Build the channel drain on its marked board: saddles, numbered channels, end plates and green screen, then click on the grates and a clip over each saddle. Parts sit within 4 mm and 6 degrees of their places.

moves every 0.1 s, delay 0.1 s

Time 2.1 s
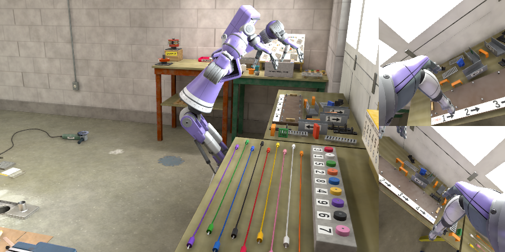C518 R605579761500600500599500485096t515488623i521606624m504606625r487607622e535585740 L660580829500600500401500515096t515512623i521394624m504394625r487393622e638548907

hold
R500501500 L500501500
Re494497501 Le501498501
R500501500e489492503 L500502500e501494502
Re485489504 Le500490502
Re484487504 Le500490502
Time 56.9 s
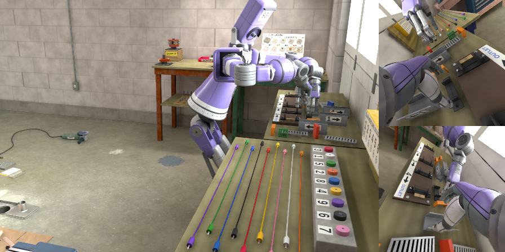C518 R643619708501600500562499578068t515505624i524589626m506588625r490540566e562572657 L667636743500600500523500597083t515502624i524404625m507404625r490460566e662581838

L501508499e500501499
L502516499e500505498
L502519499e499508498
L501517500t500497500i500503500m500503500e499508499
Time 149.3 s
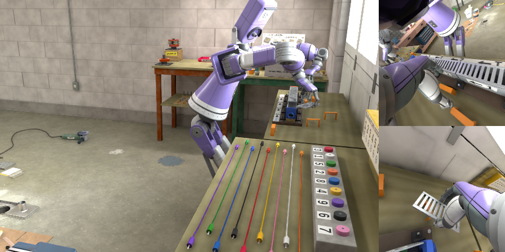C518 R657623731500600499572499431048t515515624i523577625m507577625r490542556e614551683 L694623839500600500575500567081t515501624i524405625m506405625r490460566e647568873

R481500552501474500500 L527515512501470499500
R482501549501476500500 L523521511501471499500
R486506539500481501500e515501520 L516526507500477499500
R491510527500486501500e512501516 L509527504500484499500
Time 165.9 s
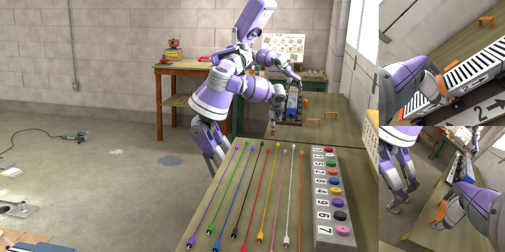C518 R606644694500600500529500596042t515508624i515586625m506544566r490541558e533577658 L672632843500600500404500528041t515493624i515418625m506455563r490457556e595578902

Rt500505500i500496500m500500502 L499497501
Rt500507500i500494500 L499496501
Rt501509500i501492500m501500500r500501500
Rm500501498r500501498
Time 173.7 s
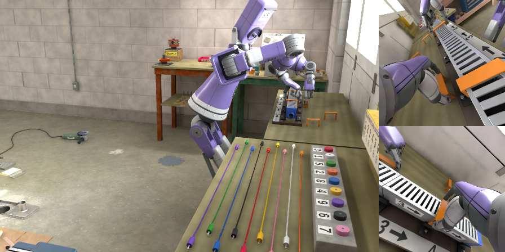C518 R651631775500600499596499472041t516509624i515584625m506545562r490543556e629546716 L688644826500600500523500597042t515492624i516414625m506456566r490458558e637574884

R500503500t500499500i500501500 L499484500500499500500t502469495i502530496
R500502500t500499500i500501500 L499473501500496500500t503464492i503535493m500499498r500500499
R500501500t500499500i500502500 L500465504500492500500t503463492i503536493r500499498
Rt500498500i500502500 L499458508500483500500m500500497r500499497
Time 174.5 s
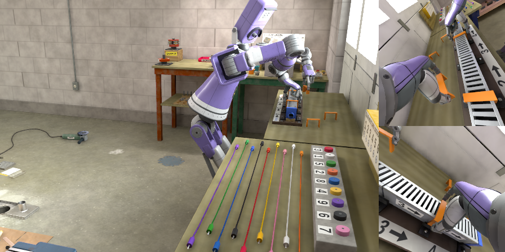C518 R652629775500600499596499472055t516499624i515593626m506544565r490542559e628544715 L688618833500600500483500599040t514490624i516414625m506455563r490457556e621571894

R522464491500497500500m500500506r500499505e486481481 L496478541500469500500
R534471486500496500500m500500506r500499504e488490477 L496488545500469501500
R544480483501496500500t500501500r500499503e491497479 L495494548500469501500
R549490480501496500500 L495498550500469500500e465513507
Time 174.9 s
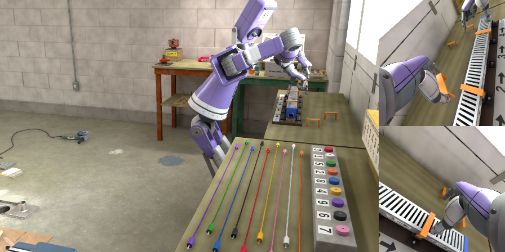C518 R662616770500600499597500476057t515498624i515595625m506544573r490541565e623539707 L686610851500600500442500581040t514490624i516414625m506455563r490457556e605574900

R550496479500496500500 L495501549501469500500e468514506
R549502480500496500500r500500501 L496507547501469501500e471512504
R548506481500496499500 L496513542500471501500e475509502
R547513481501496499500 L497520530500478500500
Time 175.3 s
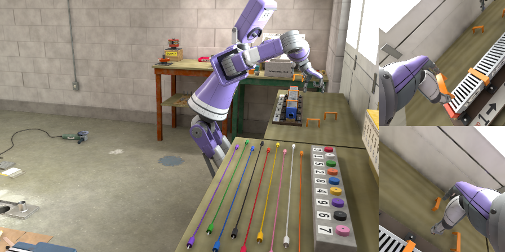C518 R683614762499600499598501482056t515499624i515595625m506544574r490540566e624544703 L684611871499600500412499548040t514490624i516414625m506455563r490457556e593580902

R544522482501496499500 L498523517500485500500
R536533485500496499500 L500516506501493500500
R526539490500496499500e510527505 L500506501
R514539495 L500501500
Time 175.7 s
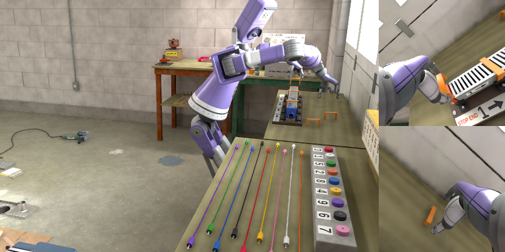C518 R699624755500600500599500487056t515499624i515595625m506544574r490540566e628555703 L683619877500600500405499531040t514490624i516414625m506455563r490457556e589580902

R506533498 L499500500500500500500
R501519500
R500508501 L500500500
Lt505464492
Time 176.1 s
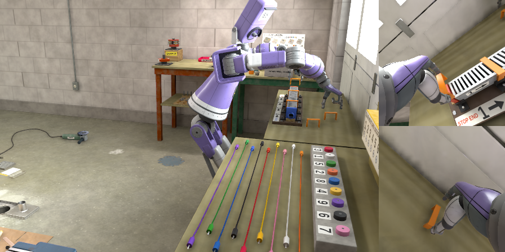C518 R702635754500600500599500489056t515499624i515595625m506544574r490540566e629560704 L683619877500600501405499531040t514490624i516414625m506455563r490457556e589580902

hold
hold
L499501500500499500500
L497502501
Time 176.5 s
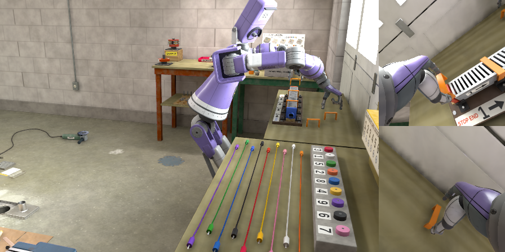C518 R702635754500600500599500489056t515499624i515595625m506544574r490540566e629560704 L683619877500600501405499531040t517490625i516414625m506455563r490457556e589580902

L497503501500499500500
L499504501
L500506500t502464492
L500508500
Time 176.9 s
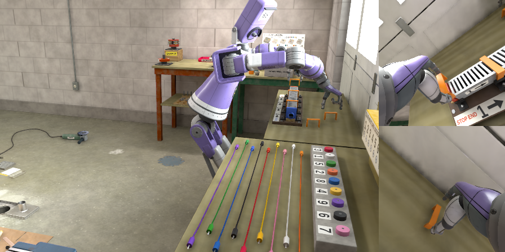C518 R702635754500600500599500489056t515499624i515595625m506544574r490540566e629560704 L682620878500600501404499530040t517490625i516414625m506455563r490457556e588580902

L500509500
L500508500
L500505500
L500502500
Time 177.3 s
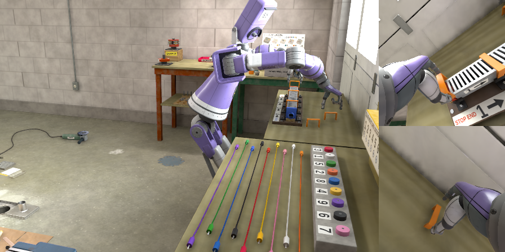C518 R702635754500600500599500489056t515499624i515595625m506544574r490540566e629560704 L682624878500600501404499530040t516490625i516414625m506455563r490457556e588580902

hold
hold
R500508500 L500508500
R500517500 L500515500500501500500t501464492
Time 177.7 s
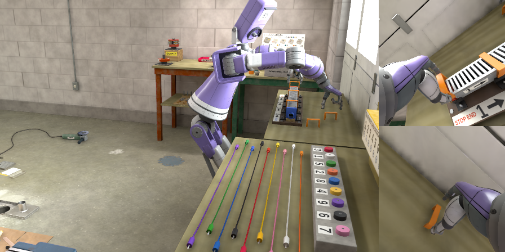C518 R702636754500600500599500489056t515499624i515595625m506544574r490540566e629561704 L682625878500600501404499530040t516490625i516414625m506455563r490457556e588580902

R500520500 L500517501
R500518500t500502500i500498500e501518498 L501516500
R500512500t500505500i500495500e501516498 L500513500
R500507499 L500511500
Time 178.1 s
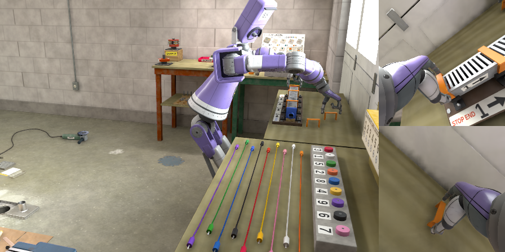C518 R702644754500600500599500489053t515501625i515593625m506544574r490540566e630568704 L682632878499600501405499530040t515490624i516414625m506455563r490457556e588580902

R500502500t500504500i500495500 L500509501
Rt500504500i500495500 L500513501
Rt500504500 L500515501e502504499
Ri500497500 L499517501
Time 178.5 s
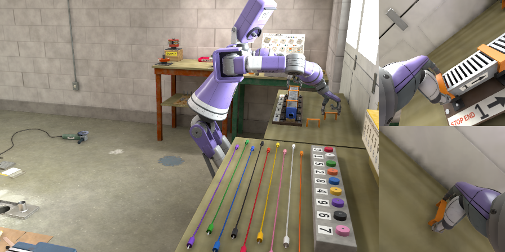C518 R702644754501600500599499489045t515506624i515587625m506544574r490540566e630568704 L683632878501600500405500530040t514490624i515415625m506455563r490457556e588581902

Rt501514500i501487500m500500498r500500498 L499517501
Rt502524498i502477498m500500497r500500497 L499516502
Rt502525497i502476497m500500497 L499511502
Rt501522498i502478498m500500497r500500497 L499506502
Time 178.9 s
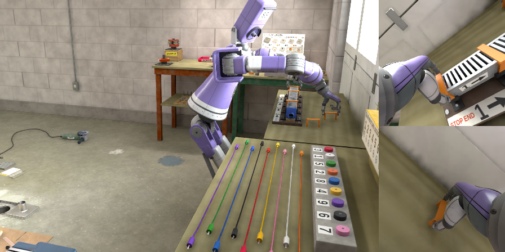C518 R702644754501600500599500489041t515509625i515585626m506544572r490540564e630568704 L683632877501600501405500530040t514491624i515416625m506455563r490457556e588581902

Rt500517498i501482498m500500497r500500497 L499506502
Rt500512499i501487499m500500497
Rt500509500i500490500m500500497r500500497 L499506501
Rt501507500i500493500m500500497
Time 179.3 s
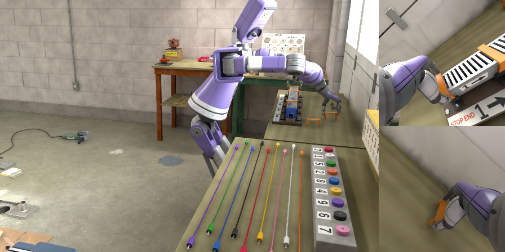C518 R702644754500600500599500489042t515508624i515584626m506544568r490540560e630568704 L683632878500600500405500530040t514491624i515415625m506455563r490457556e588581902

Rt501505500i500495500m500500497r500501497
Ri500496500r500501499
Rt500506500i500495500 L499503501
Rt500507500i500494500r500501500 L499498501
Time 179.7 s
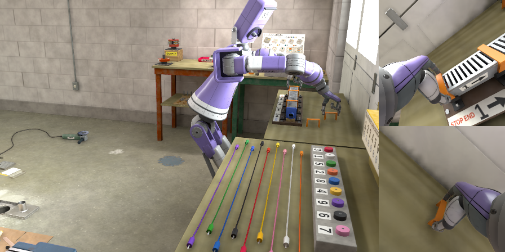C518 R702644754500600500599500489043t515507624i515585626m506544565r490541558e630568704 L683632878500600500405500530040t514490624i515415625m506455563r490457556e588581902

Ri501493500 L499496501
L500496501
hold
hold
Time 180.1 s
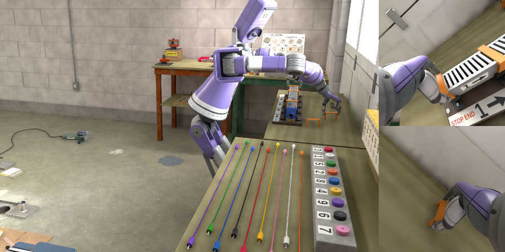C518 R702644754500600500599500489042t515507624i515585626m506544565r490542558e630568704 L682631878500600500405500530040t515490624i516415625m506455563r490457556e588581902

hold
R500493500t501516499i501485499m500500501 L500501500t501481498i501518498
R499484500t502528497i502473496 L500503500t499500500i500500501
R498473502t502536494i503465493m500501500r500500499 Lt500501500i500499500
R496466506500501500500m500501498r500501499 Lt500502500i500499500
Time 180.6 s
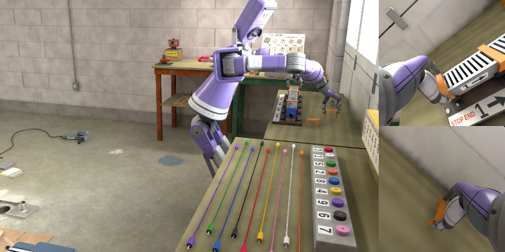C518 R702638755501600500599500489041t515509625i516584626m506544566r490542558e629565703 L682632878500600500405500530043t514492624i515413626m506455563r490457556e588581902

R491460513500503501500t502536493i503464492r500501498e498475504 Lt500501500i500499500
R485458521500503501500m500500498e499471510 L500498500t500502500i500498500
R478464530500503500500t503536493 L500487499t500509500i500492500m500501504r500501504
R473471536500504500500 L502475495i500492500m500502507r500502506
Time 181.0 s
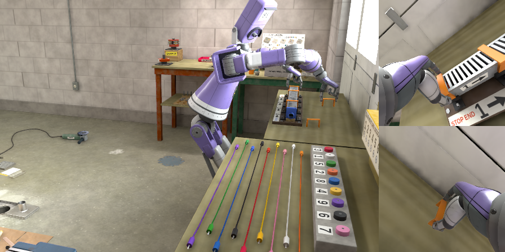C518 R696622763500600500599500485041t514509625i515584626m506545563r490543556e629554706 L682630878500600501405499530048t514496624i515410626m506456564r490457557e588581902

R471481540500504500500 L510470482500498500500i500495500m500502508r500503507
R469488544500504501500e505487530 L518471468500495500500t501502500m500500506r500501505
R468495545500504501500 L524483458500494500500i500501500m500499504r500500504e536491496
R469498544500503500500e508505530 L527493453500494500500t500499500m500499503
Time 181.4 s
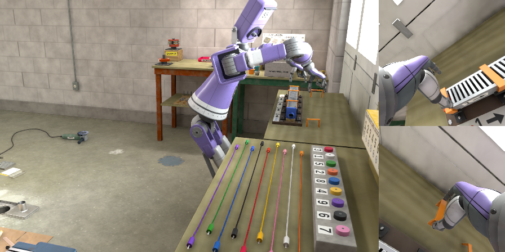C518 R683615781500600500598500479041t515509625i515584626m506545563r490543556e630548717 L689619866500600500403500525056t515502624i515405626m506457572r490460564e597577902

R468502544500503500500e511523529 L528500451500494500500e526495495
R469499543500504500500e511530531 L527499453500494499500e544486487
R468500543500504501500e509532535 L524499459500495499500e541484486
R472502539500503500500e504522536 L517501468500496500500e531489487
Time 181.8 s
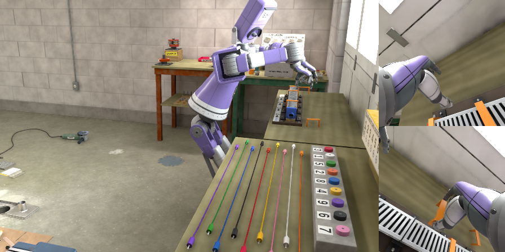C518 R670615798500600500596500474041t515509625i515584626m506545563r490543556e634559730 L700618847500600501401500517055t515501624i515405626m506456574r490459566e616572897

R477507533500502500500 L510500482
R483510523500502500500 L503500494
R491508511
R498503503 L500500500
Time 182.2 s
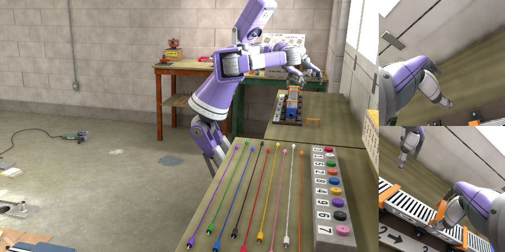C518 R662619809500600500596500471041t515509625i515584626m506545563r490543556e635563741 L702618843500600500401500515055t515501624i515405626m506456574r490459566e620571895

hold
hold
R499502500
R497505500
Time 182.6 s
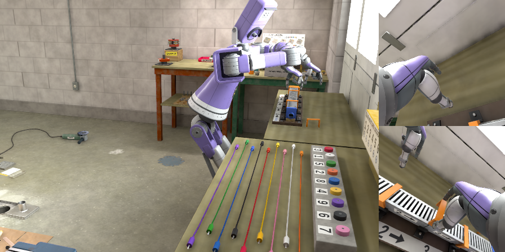C518 R662619809500600500596500471041t515509625i515584626m506545563r490543556e635563740 L702618842500600500401500515055t515501624i515405626m506456574r490459566e620571895

R498507500
R499508500
R500509500
R500509500e501510500
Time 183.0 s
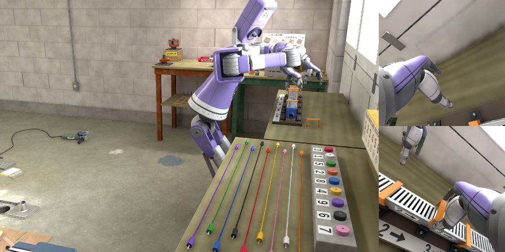C518 R662622809500600500596500471041t515509625i515584626m506545563r490543556e635565741 L702618842500600500401500515055t515501624i515405626m506456574r490459566e620571895

hold
hold
R500500500
hold
R500502500
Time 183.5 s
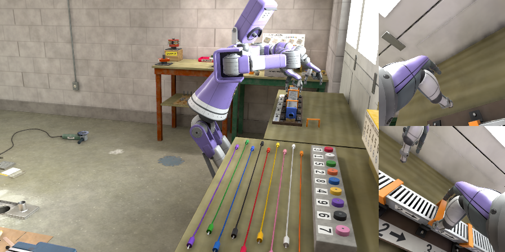C518 R662623809500600500596500471041t515509625i515584626m506545563r490543556e635567741 L702618843500600500401500515055t515501624i515405626m506456574r490459566e620571895

R500508500e500512500
R500515500e501521500
R500517500e500520500
R500517500e500520500
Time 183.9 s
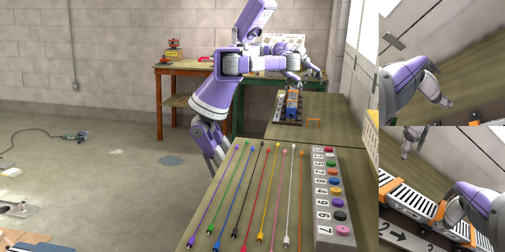C518 R662628809500600500596500471041t515509625i515584626m506545563r490543556e635574740 L702619842500600500401500515055t515501624i515405626m506456574r490459566e620571895

R500512501500500499500e499516500
R500512500e499517500
R500509500t504536492e499513500
R500513499e499515500
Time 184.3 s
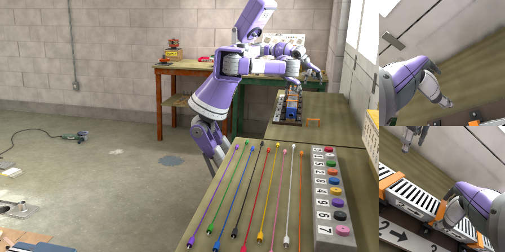C518 R662632809501600500596499471041t514509625i515584625m506545563r490543556e635579740 L702618842501600500401501515055t515501624i515405626m506456574r490459566e620571895

R500515499e498517500
R500517499e498516500
R500517499
R500515499
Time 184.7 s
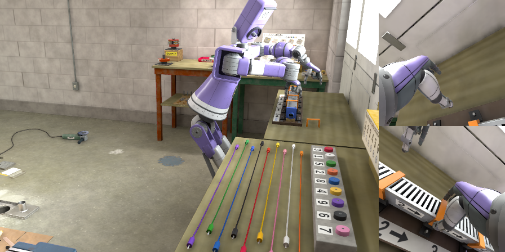C518 R662632809502600501596499471041t514509624i514584625m506545563r490543556e634583740 L702618842501600500401501515055t515501624i515405626m506456574r490459566e620571895

R500510499
R500506499
R500505499
hold
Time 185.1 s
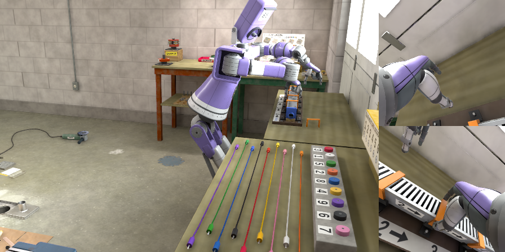C518 R662632809501600501596499471041t515509624i515584625m506545563r490543556e634583740 L702619843500600500401500515055t515501624i515405626m506456574r490459566e620571895

hold
R500501500
R500496500
R500496500
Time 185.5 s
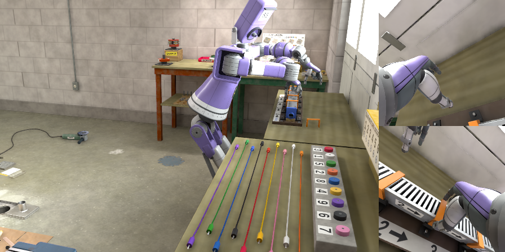C518 R662632809501600500596499471041t515508624i515584625m506545563r490543556e634583740 L702619843500600500401500515055t515501624i515405626m506456574r490459566e620571895

hold
hold
hold
R500501500t501528497i502473496
R500502500t500510500i500491500
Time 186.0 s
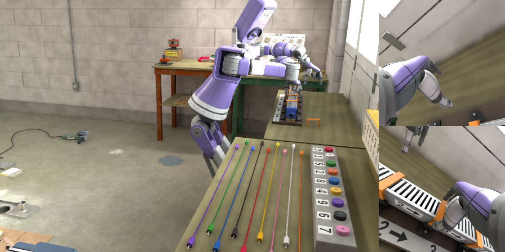C518 R662631809501600500596499471041t515508624i515584625m506545563r490543556e635582740 L702618843500600500401500515055t515501624i515405626m506456574r490459566e620571895

Rt500499500i500501500
hold
Rt500498500i500501500
R500498500t500498500i500502500
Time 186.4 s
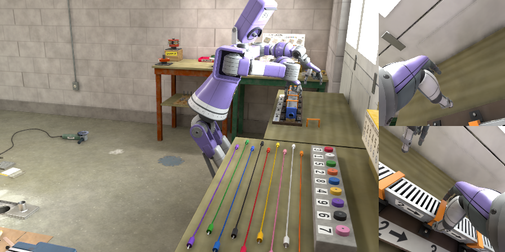C518 R662631809501600500596499471044t515506624i515586625m506545563r490543556e634583740 L702618843500600500401500515055t515501624i515405626m506456574r490459566e620571895

R500487499t500494500i500505500m500500502r500499502
R499473496t500492500i500510500m500499506r500499505e502478496
R497461489500498500500t500494500i500507500m500500506r500497506e503458487
R495455480500496500500t500498500i500503500m500500506r500498506e501444476 L499500498
